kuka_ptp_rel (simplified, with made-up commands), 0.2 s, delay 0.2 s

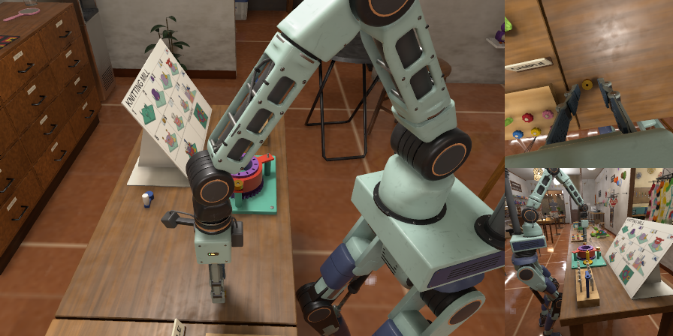R joints -3 28 -1 117 1 35 16, 458 12 907, 0 0 -100, -26 -96 0, 44. Torso joints 378. Base. Camera 532 463 1573, -24 -74 -63, -95 30 0

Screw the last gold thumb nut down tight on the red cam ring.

PTP_REL {A1 0.07, A2 1.56, A3 0.08, A4 -0.49, A5 0.35, A6 -0.61, A7 0.23}
GRIP(40.2)
